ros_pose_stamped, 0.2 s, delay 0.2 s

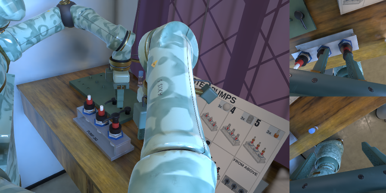R 441 -234 283, 0 0 -100, 0 -100 0, 110. L 488 130 184, 0 0 -100, -21 -98 0, 40. Base. Camera 259 -546 614, 37 78 -50, 92 -39 8
right_pose: {position: {x: 0.4411, y: -0.2338, z: 0.2833}, orientation: {x: -1.000, y: 0.000, z: 0.000, w: 0.000}}
right_gripper: {position: 0.1100}
left_pose: {position: {x: 0.4877, y: 0.1303, z: 0.1836}, orientation: {x: -0.994, y: 0.106, z: -0.002, w: 0.001}}
left_gripper: {position: 0.0401}
base: {forward: 0.0000, left: 0.0000, turn_left: 0.000}

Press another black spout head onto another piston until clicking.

right_pose: {position: {x: 0.4411, y: -0.2335, z: 0.2832}, orientation: {x: -1.000, y: 0.000, z: 0.001, w: 0.000}}
left_pose: {position: {x: 0.5411, y: 0.2192, z: 0.1553}, orientation: {x: -0.998, y: 0.057, z: 0.000, w: -0.001}}
base: {forward: 0.0000, left: -0.0002, turn_left: 0.000}
